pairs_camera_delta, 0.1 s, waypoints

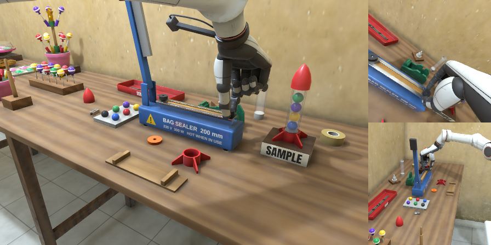R 118 -37 647, 0 91 42, 54 -36 76, 12, tips 21 42 178, 22 87 178, 9 62 105, -14 57 94, -30 56 85. Base. Camera 344, 0 -91 -42

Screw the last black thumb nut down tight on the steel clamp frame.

position x=+0 y=+0 z=+0 rotation rx=+0.0 ry=-0.5 rz=-0.2 grip=-12 thumb thumb_x=+1 thumb_y=+12 thumb_z=-3 index index_x=+1 index_y=-9 index_z=-3 middle middle_x=+0 middle_y=+0 middle_z=-2 ring ring_x=+0 ring_y=+0 ring_z=-3 little little_x=+0 little_y=+0 little_z=-2 | base forward=+0 left=+0 turn_left=+0.0
